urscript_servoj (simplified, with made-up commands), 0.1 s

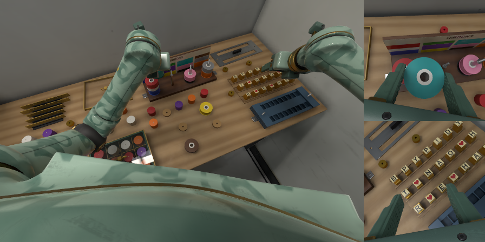R joints 58 52 -56 109 70 -90 -104, 563 -273 176, 57 1 -82, 1 -100 0, 65. L joints 33 13 -32 119 50 -135 -87, 512 160 176, 60 12 -79, 20 -98 0, 55. Torso joints 353. Base. Camera 122 8 568, 43 6 -90, 14 -99 0
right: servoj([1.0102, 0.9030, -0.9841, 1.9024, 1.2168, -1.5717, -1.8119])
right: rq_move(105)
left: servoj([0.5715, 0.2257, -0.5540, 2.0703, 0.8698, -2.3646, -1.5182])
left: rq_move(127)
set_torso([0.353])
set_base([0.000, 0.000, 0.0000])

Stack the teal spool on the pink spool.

right: servoj([1.0097, 0.9035, -0.9837, 1.9020, 1.2170, -1.5697, -1.8135])
left: servoj([0.6603, 0.1574, -0.6383, 1.9705, 0.8609, -2.3064, -1.5555])
left: rq_move(150)
set_base([0.000, 0.000, -0.0001])
